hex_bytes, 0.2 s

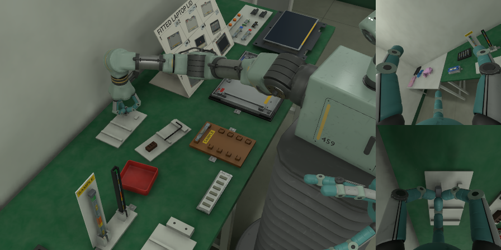R -232 1102 1142, 0 100 0, 51 0 -86, 8, tips 0 -15 133, 12 8 133, -6 3 132. L 234 626 408, -99 11 2, 5 28 96, 142, tips 0 82 147, 71 -41 147, -71 -41 147. Base. Camera 1881, 0 72 70, 100 0 0

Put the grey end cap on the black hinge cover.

8007FD777800800800FFF800800800800800800800800800800800800800800800000800800800800800800800800800800800800
